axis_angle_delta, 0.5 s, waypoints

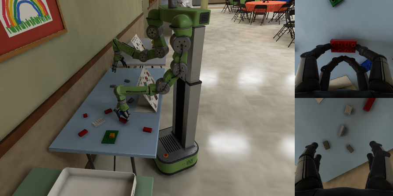R 359 -487 992, 0 0 -100, 90 43 0, 126, tips 18 -74 147, 18 74 147, -18 74 147, -18 -74 147. L 479 66 804, 0 0 -100, 56 -83 0, 57, tips 18 35 146, 18 -38 146, -18 -5 146, -18 5 146. Base. Camera 649 1161 1680, -27 -80 -54, -93 36 -6

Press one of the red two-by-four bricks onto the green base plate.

right position: 0.1 0.0 0.0; middle: 0.0 0.0 0.0; ring: 0.0 0.0 0.0
left position: 8.9 5.3 1.7; rotation: 0.00 0.00 1.00 22.7; gripper: 4.2; thumb: 0.0 -2.5 -0.7; index: 0.0 3.8 -1.2; middle: 0.0 3.5 -2.4; ring: 0.0 -3.5 -2.4
base: 0.0 0.0 0.0
